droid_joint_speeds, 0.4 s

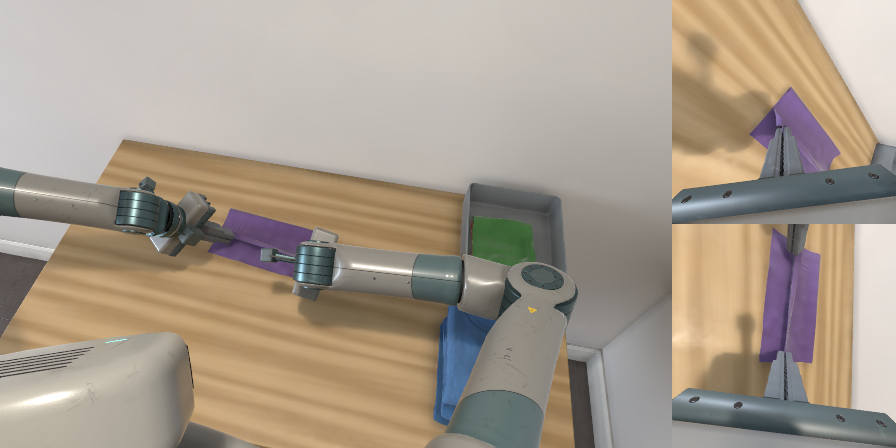R joints 71 21 -96 115 -144 80 13, 586 17 38, 50 17 -85, 87 -10 49, 2. L joints 84 56 -114 120 43 -41 137, 599 223 38, 47 -32 -82, 64 -52 57, 2. Torso joints 718. Base. Camera 55 -149 961, 57 13 -81, 26 -97 2

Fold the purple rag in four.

[-0.06, -0.01, -0.05, 0.05, -0.15, 0.06, 0.08, 1.00, -0.09, 0.06, -0.01, 0.07, -0.25, 0.00, 0.14, 0.96, 0.000, 0.000, 0.000, 0.000]
